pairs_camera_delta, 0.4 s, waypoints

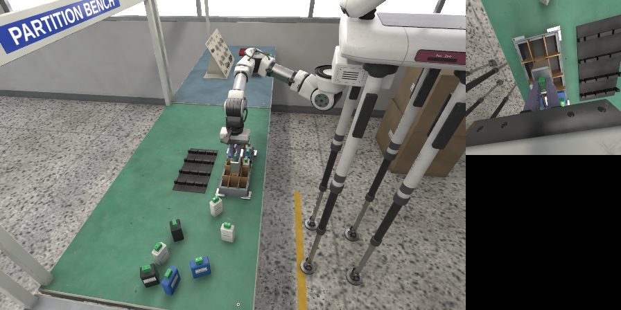R 11 -2 1075, 2 76 65, -99 -8 13, 12. Base. Camera 852, -2 -76 -64

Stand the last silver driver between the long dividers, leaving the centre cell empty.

position x=+2 y=+26 z=+22 rotation rx=-0.1 ry=+0.0 rz=+0.1 grip=-12 | base forward=+0 left=+0 turn_left=+0.0
